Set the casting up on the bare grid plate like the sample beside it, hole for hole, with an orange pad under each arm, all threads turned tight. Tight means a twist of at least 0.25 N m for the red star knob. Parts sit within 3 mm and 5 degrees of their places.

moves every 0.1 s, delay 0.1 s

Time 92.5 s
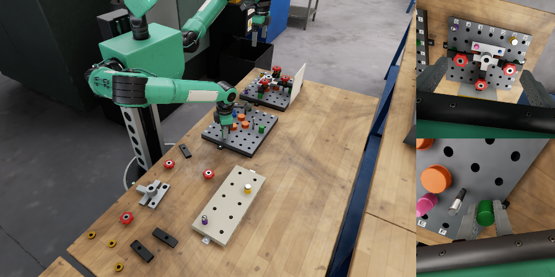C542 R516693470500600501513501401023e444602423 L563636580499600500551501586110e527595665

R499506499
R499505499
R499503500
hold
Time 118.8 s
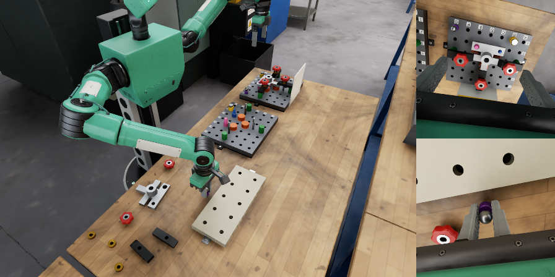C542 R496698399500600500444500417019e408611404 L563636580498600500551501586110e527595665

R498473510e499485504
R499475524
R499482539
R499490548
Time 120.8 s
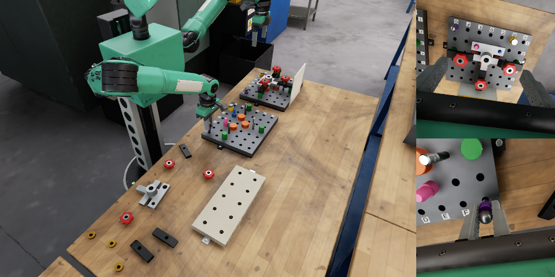C542 R499691480500600500444500417019e438593424 L563636580498600500551501586110e527595665

hold
hold
hold
hold
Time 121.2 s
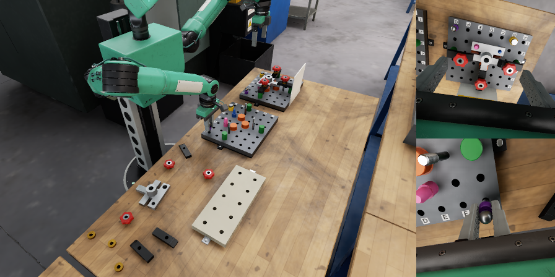C542 R499691480500600500444500417019e438593424 L563636580498600500551501586110e527595665

hold
hold
R498499499
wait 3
R499501500
R499504501
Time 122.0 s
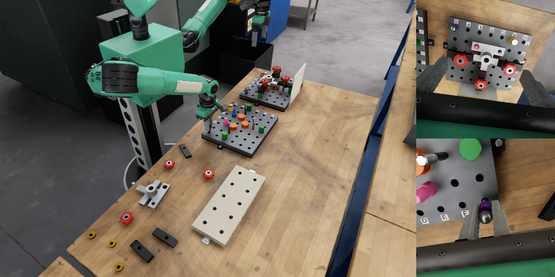C542 R499691480500600500444500417019e438593424 L563636580498600500551501586110e527595665

R499505501
R499505500
R499506499
R499507499
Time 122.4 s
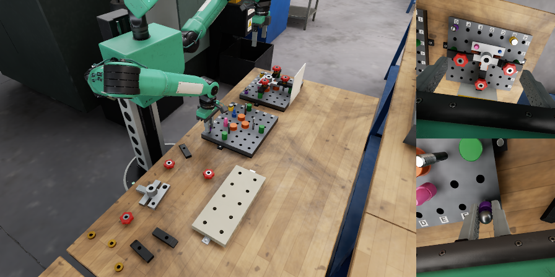C542 R499693481500600500444500417019e439595424 L563636580499600500551501586110e527595665

R499507500500500500500
R499506500
R499503500
hold
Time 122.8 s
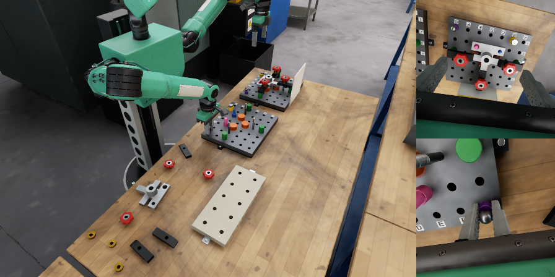C542 R499697481500600500444500417019e441596424 L563636580498600500551501586110e527595665

hold
R499500499500500500510
hold
hold
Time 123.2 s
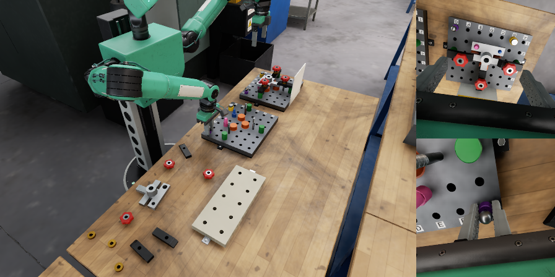C542 R499697480500600500444500417029e441596424 L563636580498600500551501586110e527595665

hold
R498491500
R498478501
R497466499
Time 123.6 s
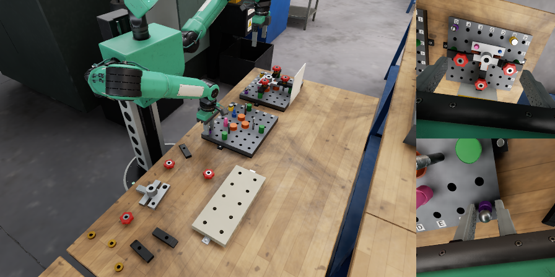C542 R499692480500600500444500417029e439594424 L563636580498600500551501586110e527595665

R496461496
R490463486500499500511e475484494
R481473472e464490485
R474484461500499500513e457499478
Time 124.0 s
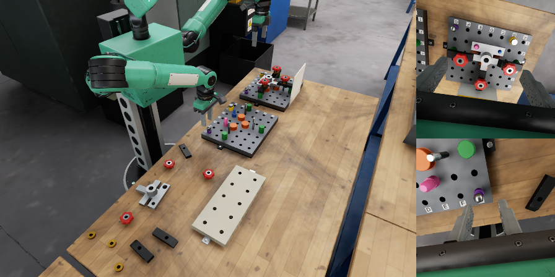C542 R495678474500600500445500417040e426588421 L563636580498600500551501586110e527595665

R471492455500498500500e453506476
R470497453500498500512e451509478
R469500454500498500500e452512481
R469500454500498500500e451514483
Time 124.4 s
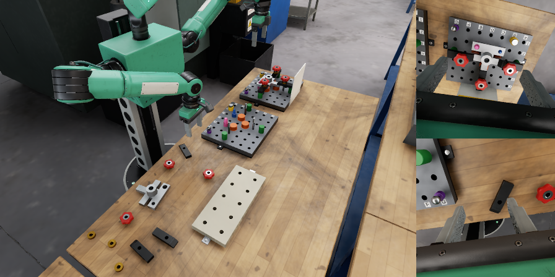C542 R481676454500600500447500415064e404591411 L563636580498600500551501586110e527595665

R469499454500497501500e452515486
R469499453e452516489
R470500453499498500500e453517492
R470501453499497500503e454519494
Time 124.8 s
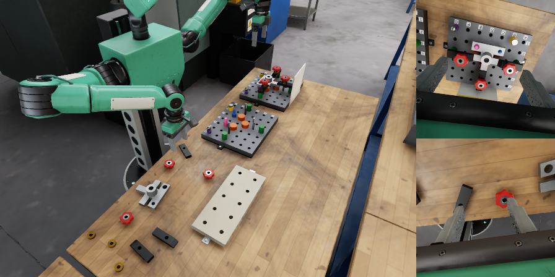C542 R468676434500600500450500413064e381598407 L563636580498600500551501586110e527595665

R470501454500497500500e455528494
R469503454500498500500e458532496
R470507454499498500500
R473514458499498500500
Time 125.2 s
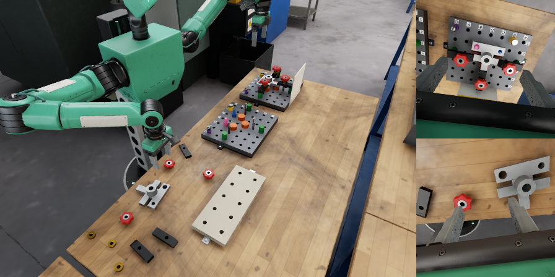C542 R454678414500600501454501411067e362611406 L563636580499600500551501586110e527595665

R476524463e477529500
R482527473500499501500
R490526485
R496517495499500500500
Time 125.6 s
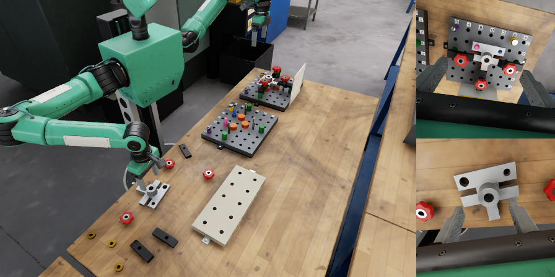C542 R446689402499600501455501411067e354621407 L563636580499600500551501586110e527595665

R499507500
hold
R499499501
hold
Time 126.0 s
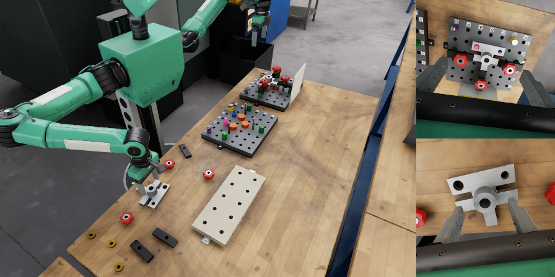C542 R445691402500600500455500411067e354621407 L563636580499600500551501586110e527595665

hold
hold
R500499501
hold
R500499501
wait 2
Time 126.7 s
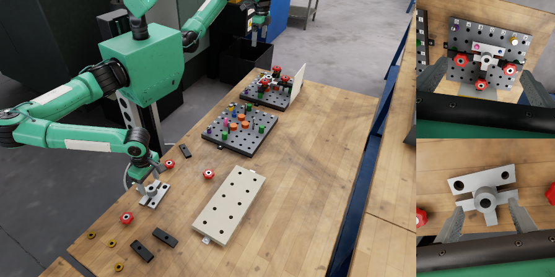C542 R446691402500600500455500411067e354621407 L563636580499600500551501586110e527595665

R499505501
R499511501500500500486
R499513500
R500512500
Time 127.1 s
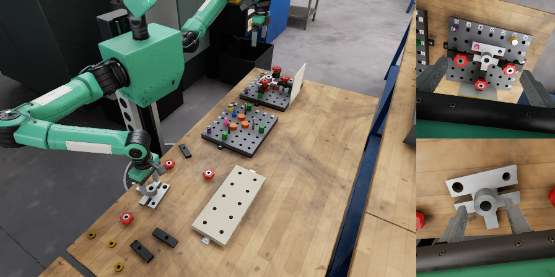C542 R446695402499600500455500411053e355622406 L563636580499600500551501586110e527595665

R500511501
R499509501
R499506500
R499504500
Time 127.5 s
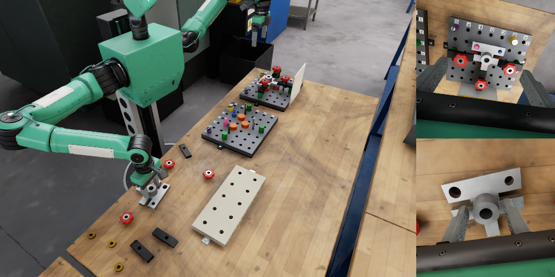C542 R446699402499600500455500411053e355623406 L563636580499600500551501586110e527595665

hold
hold
R499499501500500499460
R499499501500500500460
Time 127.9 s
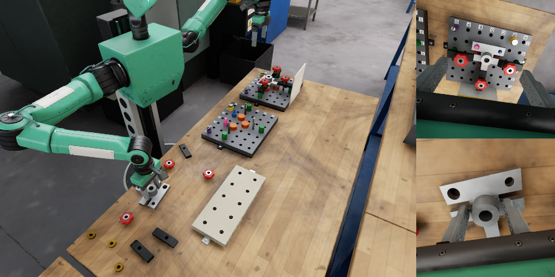C542 R446700402500600500455500411053e355624406 L563636580499600500551501586110e527595665

R500499500500500500460
R500499500500500500490
R499499500500500500490
R499499501500500500490
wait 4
R500485502
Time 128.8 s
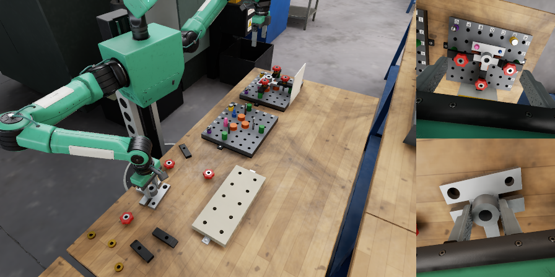C542 R446700402500600501455500411039e355624406 L563636580499600500551501586110e527595665

R503470504499498500500e502490501
R510459513499493499500e507482501
R517455522500488500500
R523460530500479500500
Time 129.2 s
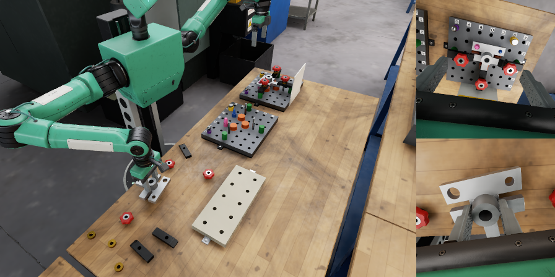C542 R449687406500600500461500408039e358617406 L563636580499600500551501586110e527595665

R529470536500470500500
R530479537500465500500
R530485536500464500500e539483498
R529490537500462500500e541483500
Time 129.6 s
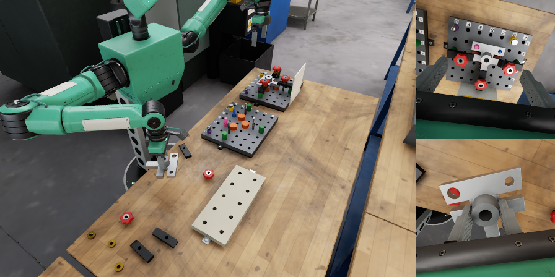C542 R462675420499600500507500400039e373609404 L563636580499600500551501586110e527595665

R530492538500462500500
R530494538501462499500
R530496538501462499500
R530498537500462500500e546494506
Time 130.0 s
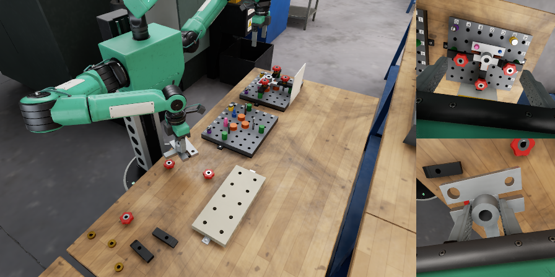C542 R476673436500600500561500421039e392605404 L563636580499600500551501586110e527595665

R530498537500462500500e548494509
R530497538500462499500e546497510
R530498538500462499500e546500512
R530499536500462500500e546502514
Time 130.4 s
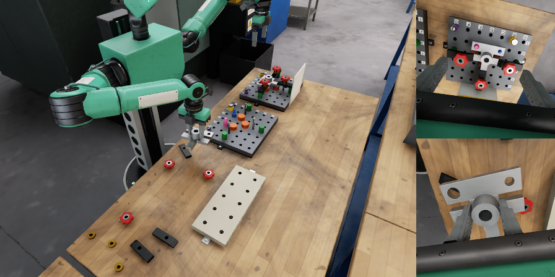C542 R491672453500600500595500468039e413604408 L563636580499600500551501586110e527595665

R530498537500462500500e545502516
R529498537501462500500e544504518
R529498536501462500500e542506519
R529498537500462499500e542508522
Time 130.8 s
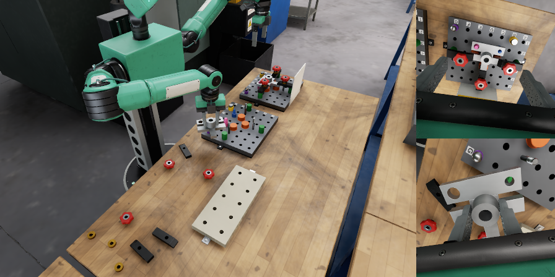C542 R505673468499600500597501526039e433605416 L563636580498600500551501586110e527595665

R530498538500463499500e541507525
R531499540500466500500e542507529
R532500540500472499500e542509532
R530505537500480499500e537510531
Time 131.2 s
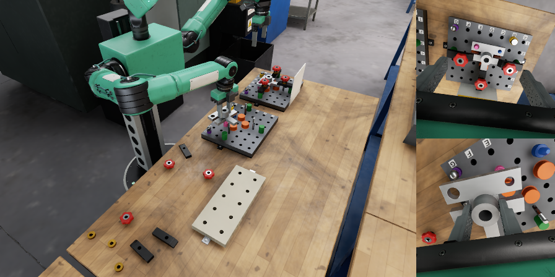C542 R520673485499600500570501572039e452608427 L563636580499600500551501586110e527595665

R524510530500488500500e530509528
R514514519
R505515507501499499500
R500508500
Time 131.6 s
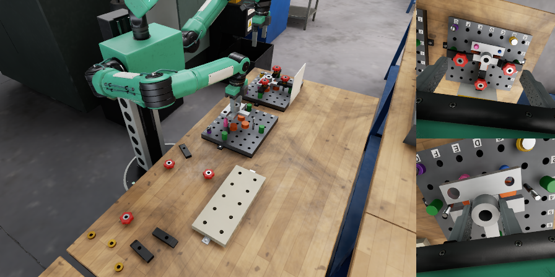C542 R530678496499600499557501582039e461613435 L563637580498600500551501586110e527595665

hold
R498498500
hold
hold
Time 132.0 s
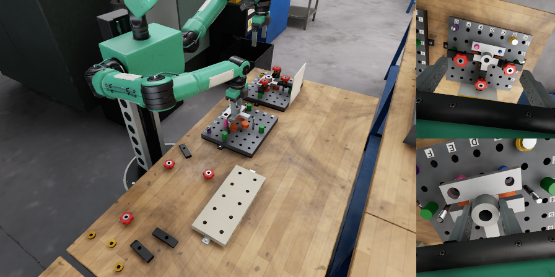C542 R530680496500600500557500582039e461613435 L563636580499600500551501586110e527595665

hold
R497498499
R497498498
hold
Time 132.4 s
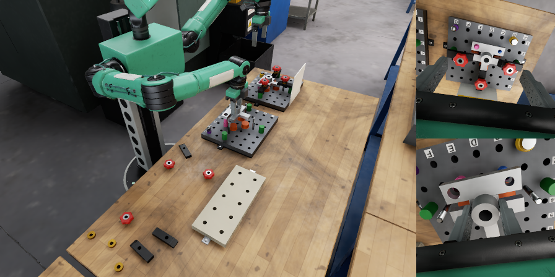C542 R530680496500600500557500582039e461613434 L563636580498600500551501586110e527595665

hold
hold
R499500501499500500500
R499502501
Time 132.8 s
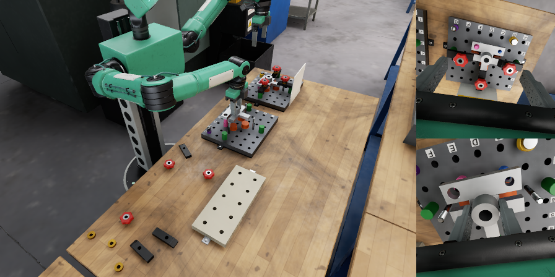C542 R530680496500600500557500582039e461613435 L563636580498600500551501586110e527595665

R499503500
R498504500
R498504500
R499505500
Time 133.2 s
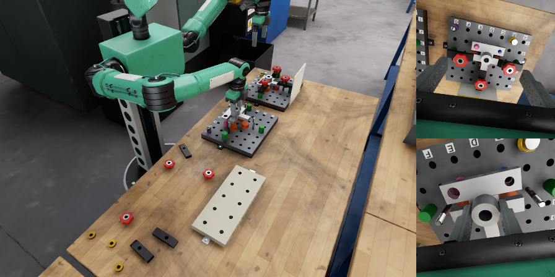C542 R530683496500600499557501582039e462614435 L563636580498600500551501586110e527595665

R499506500
R498507499
R498508499
R498507500
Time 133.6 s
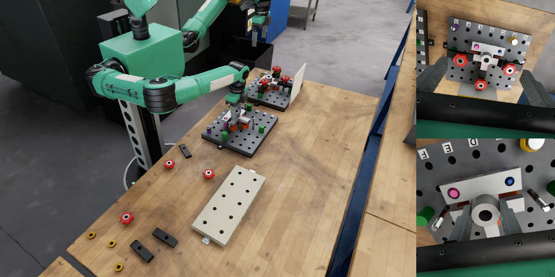C542 R530687496500600500558501582039e462616434 L563636580498600500551501586110e527595665

R498503500
hold
hold
R499499500500500500510
hold
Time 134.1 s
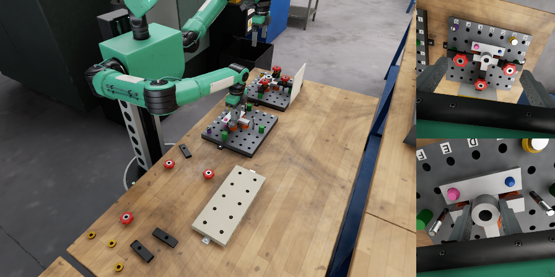C542 R530688496500600499558501582039e462617435 L563636580498600500551501586110e527595665

hold
hold
R498492500
R498479500
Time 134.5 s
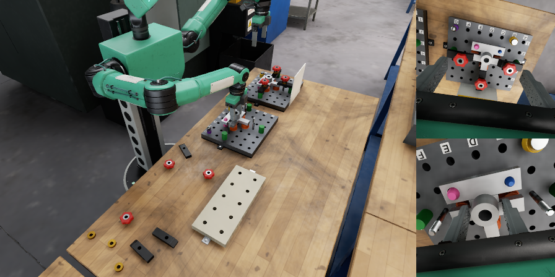C542 R530688496499600499558501582049e462617435 L563636580498600500551501586110e527595665

R496470498
R492470495500501500500
R482477488500503500500
R468487478500505500500e473488476
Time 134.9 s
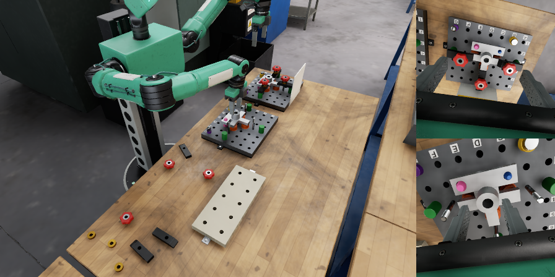C542 R528676495500600499558501581049e458611432 L563636580498600500551501586110e527595665

R458495471500508500503e465490470
R453498468500511500500
R453500468500512500500
R454502469500513500500
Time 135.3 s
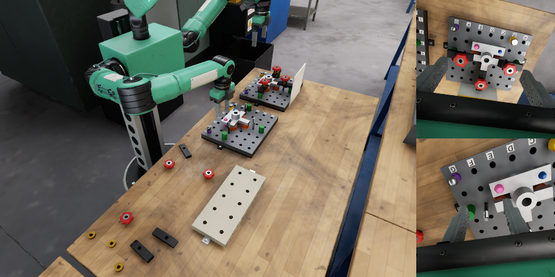C542 R509674483500600499569500572052e439607418 L563636580498600500551501586110e527595665

R454505469500513501500
R454508469500513501500e453503475
R455513469500513500500e450504477
R457519470500512500500
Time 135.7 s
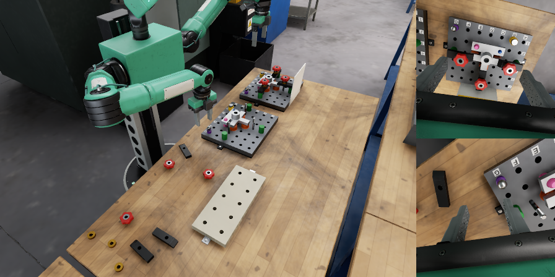C542 R489677470500600500582500557052e417609408 L563636580498600500551501586110e527595665

R461527474500511501500
R469534479500508501500
R479535485500505500500
R489529492
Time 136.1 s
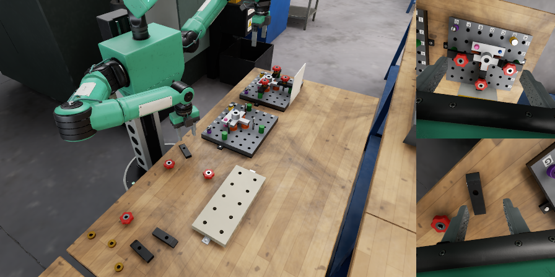C542 R474690460500600500589500545052e402618402 L563636580498600500551501586110e527595665

R495520498e499507498
R498508500e502501500
hold
hold
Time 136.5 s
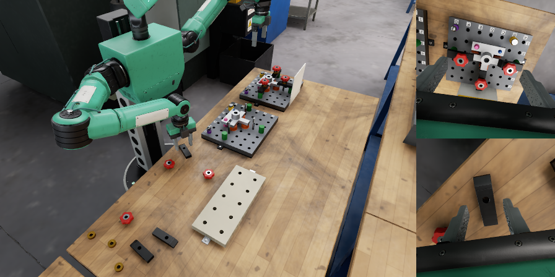C542 R472697458500600500590500544052e402620402 L563636580498600500551501586110e527595665

hold
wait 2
R500499500
hold
hold
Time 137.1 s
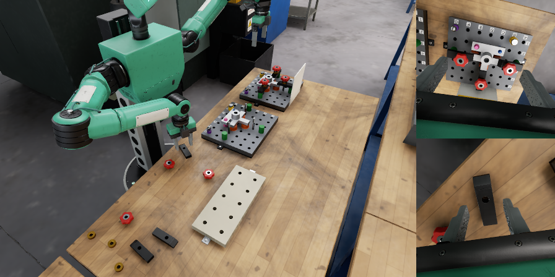C542 R472697458500600500590500544052e402620402 L563636580498600500551501586110e527595665

R499500501
hold
R499500500
R499505500
R499510500500501500487
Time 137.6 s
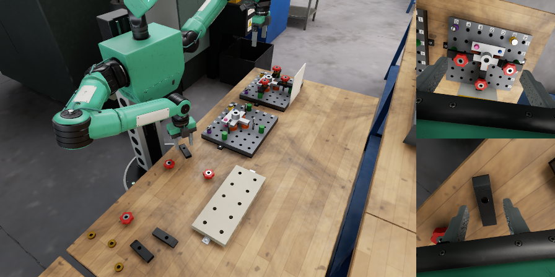C542 R472698459500600500590500544052e403620401 L563636580498600500551501586110e527595665

R499512500
R498510500500500500500
R498507500
R499505500
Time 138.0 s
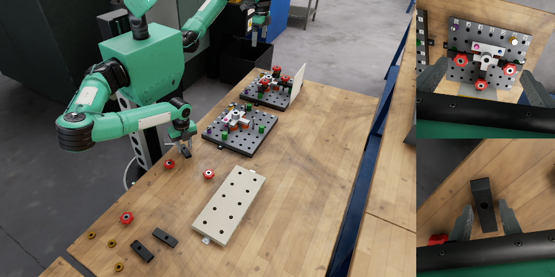C542 R472702459500600500590500544039e404623401 L563636580498600500551501586110e527595665

hold
hold
R499499500500500500461
hold
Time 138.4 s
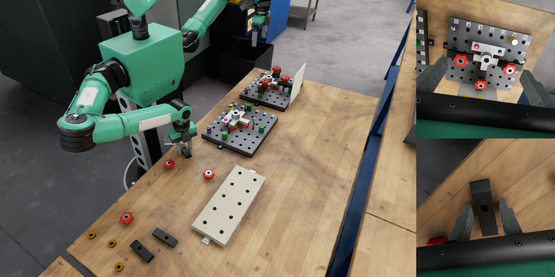C542 R472704459500600500590500544039e404623401 L563636580499600500551501586110e527595665

hold
hold
hold
hold
R499486500
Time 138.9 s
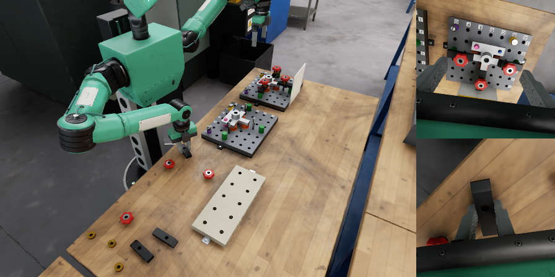C542 R472704459500600500590500544026e404623401 L563636580498600500551501586110e527595665

R502472501
R509461504500498500500e504480504
R518455508500496500500e514475508
R528458511500494500500e525478511
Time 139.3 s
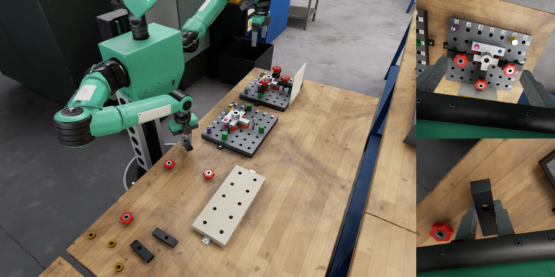C542 R477688460500600500589500546026e406615403 L563636580499600500551501586110e527595665

R536465513500491500500e533482513
R541473515500489500500e538487515
R543478516500489499500e540490518
R545483517500490499500e541495519
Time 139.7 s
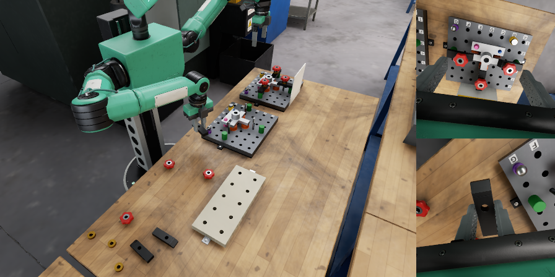C542 R495676466499600500581501559026e423609409 L563637580498600500551501586110e527595665

R546487517500490499500e542497522
R547490517500489499500e542500524 L498499500
R547492517500489499500e541503525
R547495517500489499500e541504528
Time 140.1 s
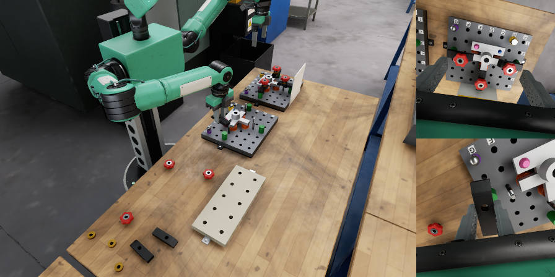C542 R517672473499600500570501571026e441608419 L563636580499600500551501586110e527595665

R548497517500489499500e540506530
R548498517500490499500e539507533
R547500517500491499500
R543505515499493499500
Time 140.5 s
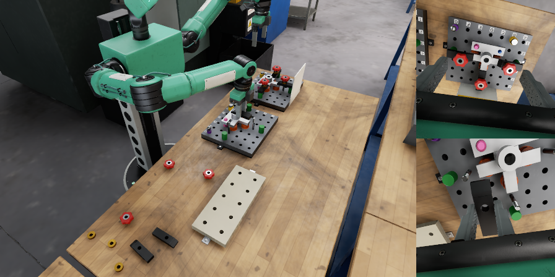C542 R539671480499600500558500582026e459611433 L563636580499600500551501586110e527595665

R536510513499496499500
R522514508500498499500
R509515502
R501510499
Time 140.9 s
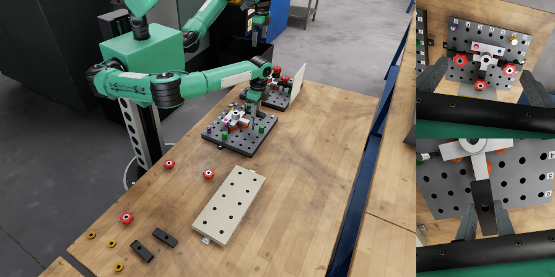C542 R550677483499600500554500584026e467616441 L563637580498600500551501586110e527595665

R498504499
hold
R499499500
hold
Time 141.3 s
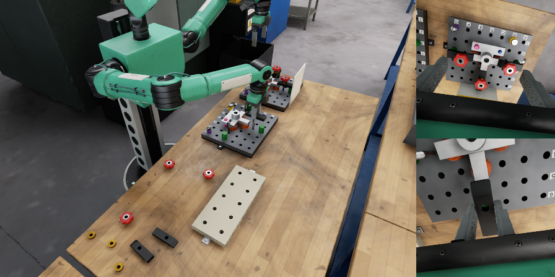C542 R550679483500600500555500584026e467617441 L563636580498600500551501586110e527595665

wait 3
R498498500
R497498500
hold
hold
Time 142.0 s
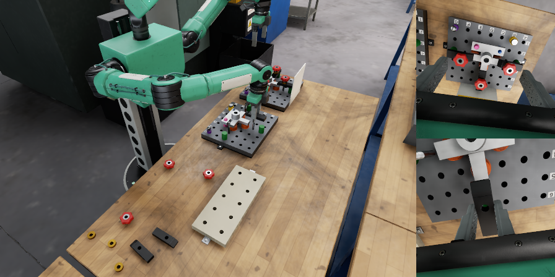C542 R550679483500600500555500584026e467617441 L563636580498600500551501586110e527595665

hold
R499500500
R499503500
R498504499
R498505499
